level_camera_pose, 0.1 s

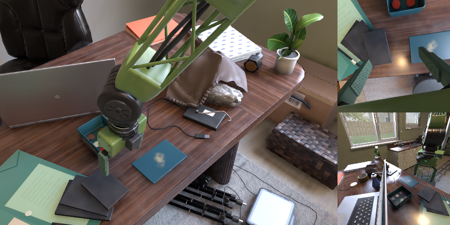R -126 598 471, -16 98 13, 64 0 77, 104. Camera 722, 0 68 73, 100 1 0
R468649368484598513564500577104

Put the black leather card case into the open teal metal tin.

R467657358482597515565500576104
